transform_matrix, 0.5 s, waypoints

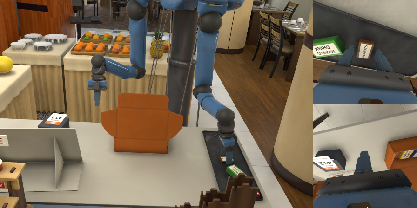R 405 -234 916, 29 18 -94, -51 86 1, 0. L 322 473 810, -12 15 -98, -80 -60 1, 60. Base. Camera 1541 719 1643, -80 -42 -44, -49 87 6
right matrix: -0.812 -0.505 0.292 0.405 -0.473 0.863 0.177 -0.234 -0.341 0.006 -0.940 0.916; gripper: 0.000
left matrix: 0.589 -0.799 -0.119 0.322 -0.785 -0.601 0.149 0.473 -0.190 0.006 -0.982 0.810; gripper: 0.060
base: 0.000 0.000 0.000

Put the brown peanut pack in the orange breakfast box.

right matrix: -0.812 -0.505 0.292 0.405 -0.473 0.863 0.178 -0.234 -0.341 0.006 -0.940 0.916
left matrix: 0.589 -0.800 -0.115 0.322 -0.786 -0.600 0.151 0.473 -0.189 0.001 -0.982 0.802; gripper: 0.030
base: 0.000 0.000 -0.001
